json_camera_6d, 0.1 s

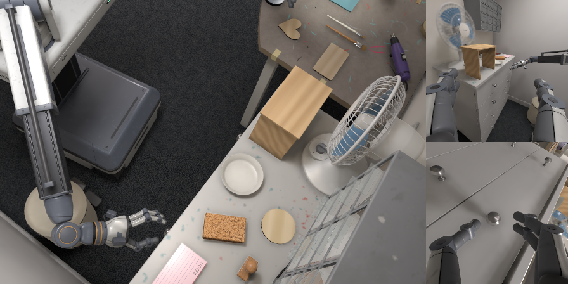R -159 249 1101, 87 6 49, 29 -87 -39, 57, tips 0 -38 145, 12 36 147, -12 36 147. L 163 -432 1153, -14 94 -31, -98 -16 -6, 126, tips 0 75 145, 12 -74 147, -12 -74 147. Camera 1195, 12 -39 -91
{"right": {"position": [-0.159, 0.249, 1.101], "rotation": [-0.404, -0.483, 0.777, 0.287, -0.873, -0.393], "gripper": 0.057, "thumb": [0.000, -0.038, 0.145], "index": [0.012, 0.036, 0.147], "middle": [-0.012, 0.036, 0.147]}, "left": {"position": [0.163, -0.432, 1.153], "rotation": [0.112, -0.299, -0.948, -0.984, -0.164, -0.065], "gripper": 0.126, "thumb": [0.000, 0.075, 0.145], "index": [0.012, -0.074, 0.147], "middle": [-0.012, -0.074, 0.147]}}

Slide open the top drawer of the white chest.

{"right": {"position": [-0.155, 0.250, 1.103], "rotation": [-0.404, -0.483, 0.777, 0.287, -0.873, -0.394], "gripper": 0.051, "thumb": [0.000, -0.033, 0.145], "index": [0.012, 0.031, 0.147], "middle": [-0.012, 0.031, 0.147]}, "left": {"position": [0.163, -0.432, 1.153], "rotation": [0.111, -0.300, -0.947, -0.984, -0.164, -0.064], "gripper": 0.126, "thumb": [0.000, 0.075, 0.145], "index": [0.012, -0.074, 0.147], "middle": [-0.012, -0.074, 0.147]}}
